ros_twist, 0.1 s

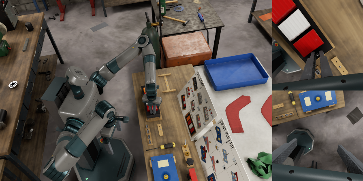R 417 -299 446, 0 0 -100, 0 -100 0, 128. L 489 174 76, 0 0 -100, 99 -11 0, 13. Base. Camera 805 -856 1541, -25 62 -75, 96 26 -11

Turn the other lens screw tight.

right_twist: {linear: {x: 0.000, y: 0.000, z: 0.000}, angular: {x: 0.00, y: 0.00, z: 0.00}}
right_gripper: {position: 0.128}
left_twist: {linear: {x: -0.005, y: -0.001, z: 0.002}, angular: {x: 0.05, y: -0.06, z: 0.00}}
left_gripper: {position: 0.000}
cmd_vel: {linear: {x: 0.000, y: 0.000}, angular: {z: 0.00}}
